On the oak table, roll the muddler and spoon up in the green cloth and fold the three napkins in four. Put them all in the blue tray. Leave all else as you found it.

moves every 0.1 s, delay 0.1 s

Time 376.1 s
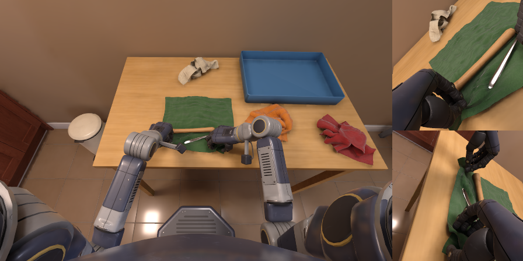C560 R523663323498600501406498534027t516531622i521571624m504576625r487575622l472577609e555632243 L472657328501600504483504402000t514449620i522447625m505446625r487451622l472448609e441631231 E500560

Rt499494502i500501501m500499500r500498500l500499500
Rt499486503i500506501m500502501r500502500l500502500
Rt499483503i500508501r500504500l500504500
hold
hold
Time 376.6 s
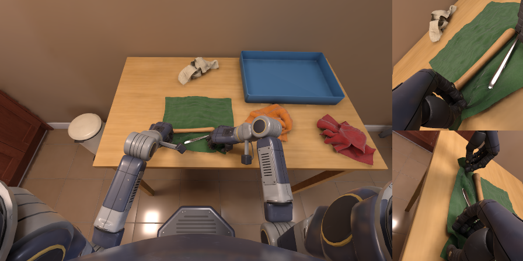C560 R523663323498600501406498534031t515526623i521571625m504574625r487573622l472575609e555632243 L472657328501600504483504402000t514449620i522447625m505446625r487451622l472448609e441631231 E500560

Rt500496501
hold
hold
Rt500502500i500499500m500499500r500495500l500495500
R500500499500500501500t501511498i500495499m500497499r500494500l500494500
Rt501521495i500490498m500495498
